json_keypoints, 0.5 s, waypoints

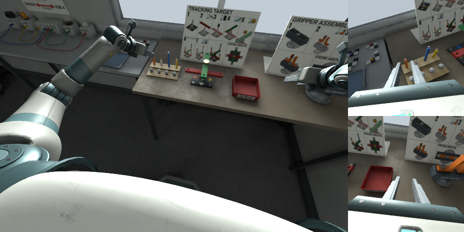R 685 -402 157, 71 -4 -71, -6 -100 0, 44. L 795 326 114, 72 -20 -67, -27 -96 0, 34. Base. Camera 123 16 568, 53 13 -84, 23 -97 0
{"right": {"points": [600.7, -396.9, 242.3, 687.4, -370.0, 157.5, 683.4, -433.9, 157.3]}, "left": {"points": [708.9, 349.8, 194.1, 787.8, 300.2, 113.9, 802.1, 352.0, 113.9]}, "base": [0.0, 0.0, 0.000]}

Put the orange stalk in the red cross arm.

{"right": {"points": [600.9, -396.9, 242.2, 687.6, -370.0, 157.3, 683.6, -433.9, 157.2]}, "left": {"points": [742.7, 339.5, 157.4, 821.6, 289.8, 77.2, 835.9, 341.6, 77.2]}, "base": [0.1, -0.1, 0.000]}
